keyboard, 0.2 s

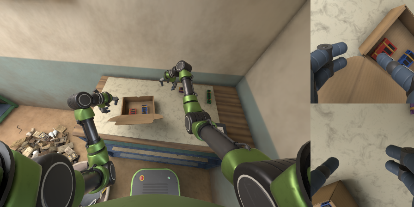R 95 699 628, -5 99 12, 95 8 -31, 64, tips 0 -41 145, 12 40 146, -12 40 147. L -271 628 397, -1 97 26, 77 -16 62, 40, tips 0 29 145, 12 -28 147, -12 -28 147. Base. Head 0 56. Camera 1670, 0 83 56, 100 0 0

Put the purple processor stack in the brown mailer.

R> d51 f1 w13 i1 e4 x1
